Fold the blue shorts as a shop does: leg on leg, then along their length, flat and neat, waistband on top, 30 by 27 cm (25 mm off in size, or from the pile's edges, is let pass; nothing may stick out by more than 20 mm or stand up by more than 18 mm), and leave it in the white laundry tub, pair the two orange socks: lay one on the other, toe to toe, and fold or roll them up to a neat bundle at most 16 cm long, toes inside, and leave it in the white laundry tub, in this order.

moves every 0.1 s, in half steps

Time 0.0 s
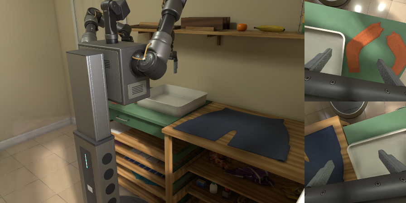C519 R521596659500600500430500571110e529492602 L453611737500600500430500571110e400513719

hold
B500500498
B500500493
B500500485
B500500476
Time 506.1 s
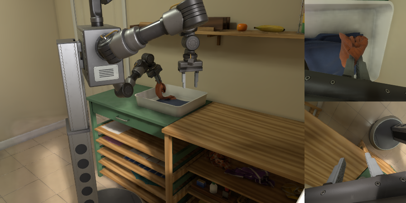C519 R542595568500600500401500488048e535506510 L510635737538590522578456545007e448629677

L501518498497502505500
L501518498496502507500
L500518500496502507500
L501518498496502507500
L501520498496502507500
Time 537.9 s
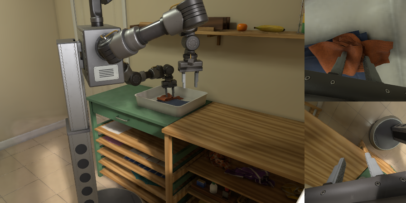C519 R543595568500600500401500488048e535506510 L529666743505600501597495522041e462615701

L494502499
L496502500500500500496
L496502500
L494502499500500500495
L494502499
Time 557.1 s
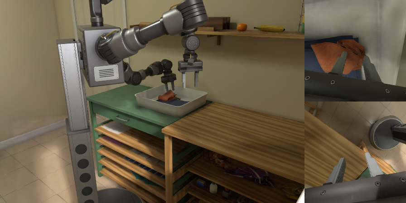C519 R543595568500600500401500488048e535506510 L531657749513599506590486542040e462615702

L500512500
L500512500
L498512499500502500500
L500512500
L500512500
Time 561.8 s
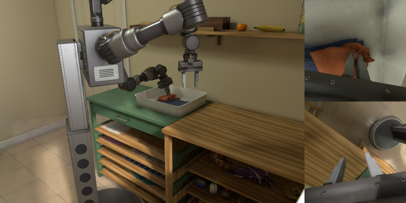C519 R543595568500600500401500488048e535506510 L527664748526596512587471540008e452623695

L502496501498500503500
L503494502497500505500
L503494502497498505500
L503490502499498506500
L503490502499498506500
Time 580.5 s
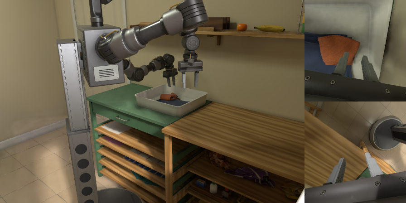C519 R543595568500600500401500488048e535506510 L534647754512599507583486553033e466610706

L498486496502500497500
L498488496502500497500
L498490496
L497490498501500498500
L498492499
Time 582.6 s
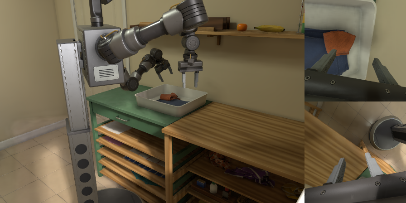C519 R543595568500600500401500488048e535506510 L524628747538589526573454550090e456623691

L474470481510498487500
L472470480508496486500
L472470480507496488500
L471472479506496490500
L471474479508498491500
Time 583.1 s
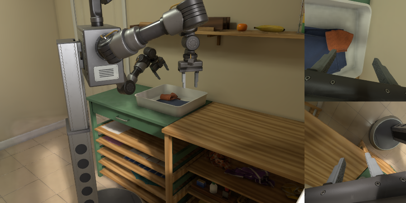C519 R542595568500600500401500488048e536506510 L518621742545583533567444549090e451627684

L471474479508498491500
L471474479508498491500
L471476479506498490500
L469478481505498492500
L471480482507496493500
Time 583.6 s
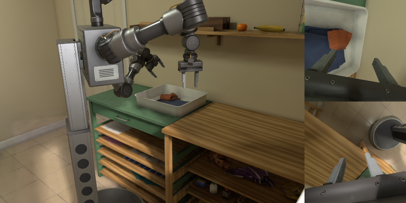C519 R542595568500600500401500488048e536506510 L510614737552576539561435546090e446630678

L472482480507496493500
L474484481504498493500
L475486484504500493500
L478488486504498493500
L481490488505498496500
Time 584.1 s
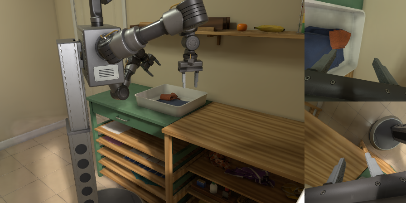C519 R543595568500600500401500488048e536506510 L503610733556571544556429544090e440632673

L488494493
L495498497501500498500
hold
hold
hold
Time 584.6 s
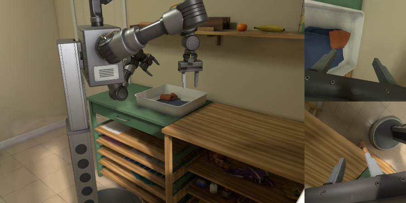C519 R543595568500600500401500488048e536506510 L502609731556569545554428543090e439632672

hold
hold
hold
hold
hold
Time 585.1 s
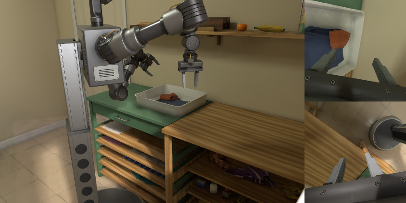C519 R542595568500600500401500488048e535506510 L502609731556569545554428543090e439632672

done
